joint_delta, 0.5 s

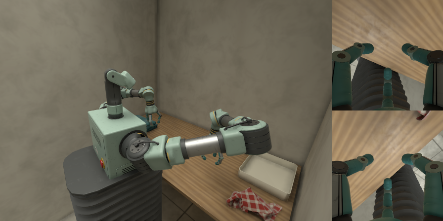R joints 117 46 -117 115 -103 91 17, 445 -235 995, 0 0 -100, -95 -30 0, 59, tips 0 -38 146, 33 19 147, -33 19 147. L joints 101 64 -86 131 -118 110 16, 388 273 1021, 12 -7 -99, 95 -26 14, 59, tips 0 38 146, 32 -19 147, -33 -19 146. Torso joints 354. Base. Camera -174 -641 1531, 56 75 -36, 81 -59 2

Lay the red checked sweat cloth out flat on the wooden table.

R510627442430456523445496t500501500i499500500m502499500 L500500500499500500500501t500500500i501500500m500500500 B500500500
